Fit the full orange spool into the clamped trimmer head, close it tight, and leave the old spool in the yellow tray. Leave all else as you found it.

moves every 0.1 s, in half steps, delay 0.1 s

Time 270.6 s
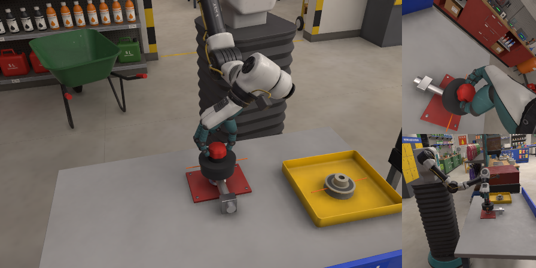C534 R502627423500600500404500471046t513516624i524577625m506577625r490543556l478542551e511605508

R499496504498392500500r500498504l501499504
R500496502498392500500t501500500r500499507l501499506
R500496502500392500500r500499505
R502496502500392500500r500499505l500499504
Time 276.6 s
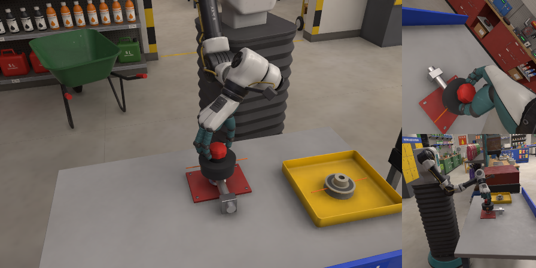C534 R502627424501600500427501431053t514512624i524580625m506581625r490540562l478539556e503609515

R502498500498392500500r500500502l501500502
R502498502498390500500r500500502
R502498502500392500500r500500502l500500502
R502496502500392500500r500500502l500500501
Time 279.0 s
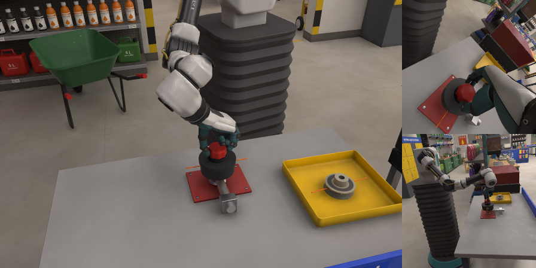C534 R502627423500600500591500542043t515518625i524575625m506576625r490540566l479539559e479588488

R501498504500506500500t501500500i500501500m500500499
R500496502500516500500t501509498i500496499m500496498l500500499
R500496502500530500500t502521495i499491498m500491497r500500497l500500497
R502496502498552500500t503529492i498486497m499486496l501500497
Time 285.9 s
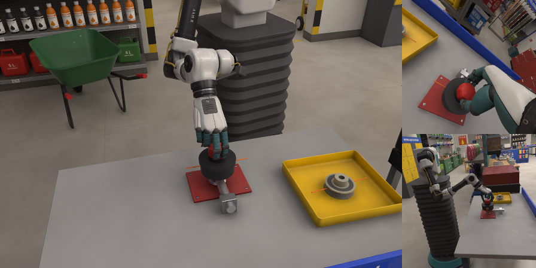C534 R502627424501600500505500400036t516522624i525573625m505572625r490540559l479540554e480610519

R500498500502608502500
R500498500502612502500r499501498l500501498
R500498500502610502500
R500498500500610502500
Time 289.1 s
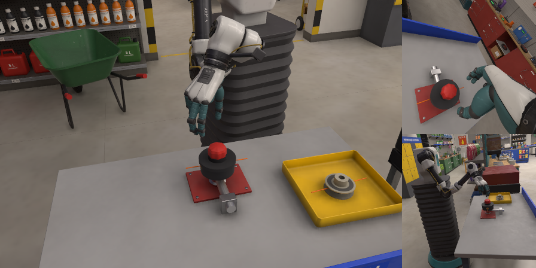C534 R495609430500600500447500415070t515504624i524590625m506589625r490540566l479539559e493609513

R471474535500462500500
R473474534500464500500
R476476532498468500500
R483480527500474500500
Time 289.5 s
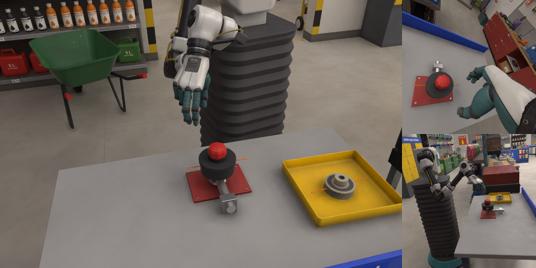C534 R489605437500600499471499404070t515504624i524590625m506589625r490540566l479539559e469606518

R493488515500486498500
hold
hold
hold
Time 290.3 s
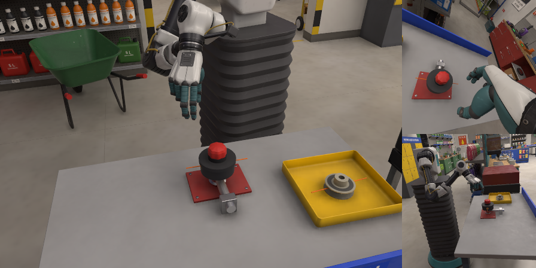C534 R488603439501600500477500403070t515504624i524590625m506589625r490540566l479539559e459602519

hold
R506496501
hold
hold
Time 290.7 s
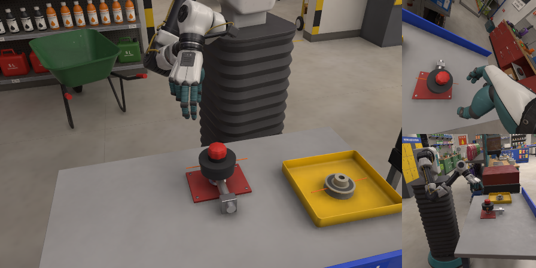C534 R488603439501600500477500403070t515504624i524590625m506589625r490540566l479539559e460602519

hold
hold
hold
hold
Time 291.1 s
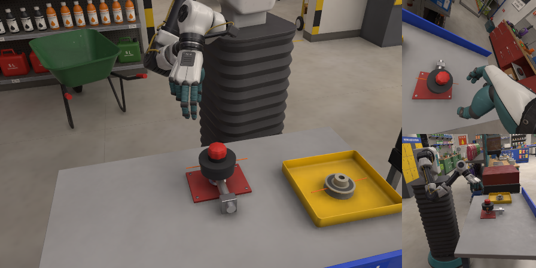C534 R488603439501600500477500403070t515504624i524590625m506589625r490540566l479539559e460602519

hold
hold
hold
hold
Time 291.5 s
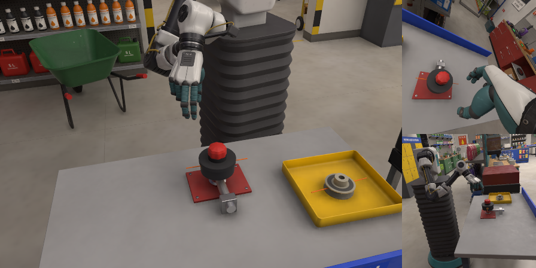C534 R488603439501600500477500403070t515504624i524590625m506589625r490540566l479539559e460602519

done
